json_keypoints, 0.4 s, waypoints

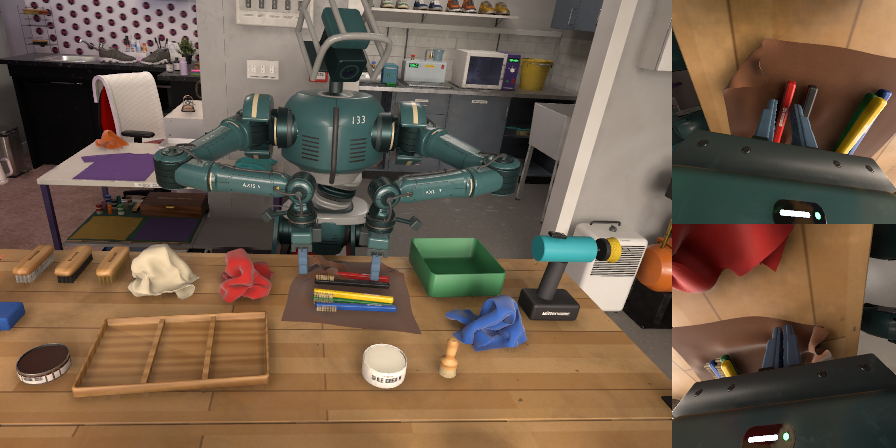R 377 -70 24, 0 4 -100, -100 1 0, 2. L 387 105 24, -1 0 -100, 99 -14 -1, 21. Base. Camera 1350 -55 604, -90 5 -43, 3 100 6
{"right": {"points": [376.3, -75.5, 144.1, 387.8, -70.4, 24.2, 365.3, -70.3, 24.2]}, "left": {"points": [388.5, 104.9, 144.1, 407.4, 102.0, 23.9, 366.7, 107.9, 24.4]}, "base": [0.0, 0.0, 0.000]}

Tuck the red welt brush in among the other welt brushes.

{"right": {"points": [376.1, -75.5, 136.5, 389.7, -70.4, 16.7, 363.4, -70.2, 16.6]}, "left": {"points": [388.7, 105.1, 136.9, 407.8, 102.0, 16.7, 367.1, 107.9, 17.1]}, "base": [0.0, -0.2, 0.000]}
